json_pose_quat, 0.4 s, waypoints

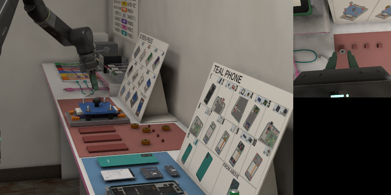R 566 357 56, 23 0 -97, 2 -100 0, 30. Base. Camera 206 -1673 498, 27 93 -23, 96 -28 1
{"arm": {"position": [0.566, 0.357, 0.056], "rotation": [0.001, -0.993, -0.008, -0.117], "gripper": 0.030}, "base": [0.000, 0.000, 0.000]}

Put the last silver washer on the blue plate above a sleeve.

{"arm": {"position": [0.566, 0.356, 0.015], "rotation": [-0.002, -0.992, 0.008, -0.124]}}
